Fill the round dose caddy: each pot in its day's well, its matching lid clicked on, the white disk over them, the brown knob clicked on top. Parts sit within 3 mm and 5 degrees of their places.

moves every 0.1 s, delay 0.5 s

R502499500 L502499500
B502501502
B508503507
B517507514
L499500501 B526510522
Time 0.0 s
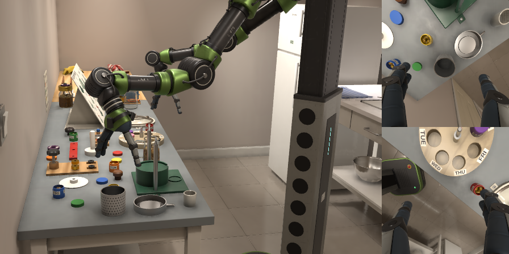C517 R469642780500600500415500553126t500425646i512574647m488574647e536560776 L442634586500600500585500447126t500575645i512426647m488426647e501576641

B533514529
B540517535
B545520539
B550521543
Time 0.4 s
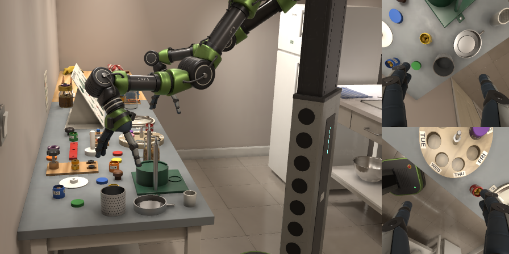C517 R465642778500600500414500551126t500425646i512574647m488574647e531560775 L442633584500600500586500449126t500575645i512426647m488426647e499576639

B552522546
B554523547
B554524547
B553523546
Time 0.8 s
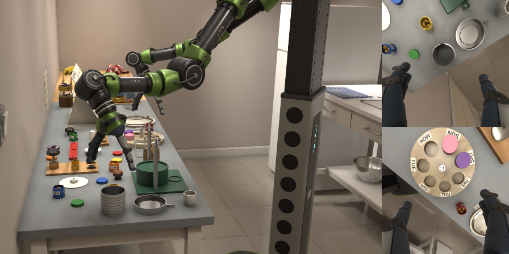C517 R445642769500600500410500544126t500425646i512574647m488574647e514559773 L437634574500600500590500456126t500575645i512426647m488426647e492575635

L501499500 B550522545
B546520541
B541518537
B535515531
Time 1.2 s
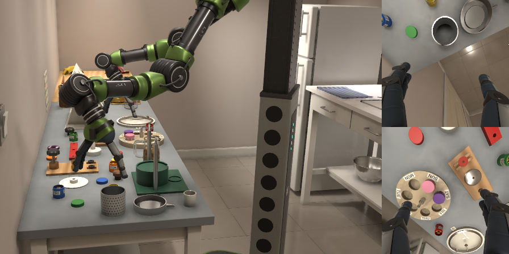C517 R410642749500600500405500530126t500425646i512574647m488574647e476560762 L432634555500600500595500470126t500575645i512426647m488426647e476576622

B529511525
B521508518
B512505511
hold
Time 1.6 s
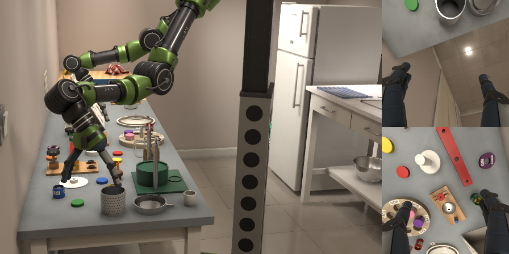C517 R385642728500600500402500519126t500425646i512574647m488574647e449560750 L430634538500600500598500481126t500575645i512426647m488426647e466576611

hold
hold
hold
hold
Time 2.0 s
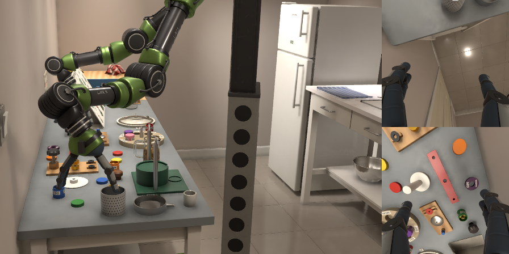C517 R374642718500600500401500513126t500425646i512574647m488574647e439560744 L430634531500600500599500487126t500575645i512426647m488426647e462576606

hold
hold
hold
hold
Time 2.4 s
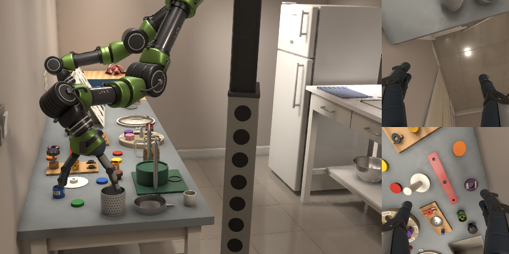C517 R375642718500600500401500513126t500425646i512574647m488574647e437560743 L431633531500600500599500487126t500575645i512426647m488426647e462576605

hold
hold
hold
hold
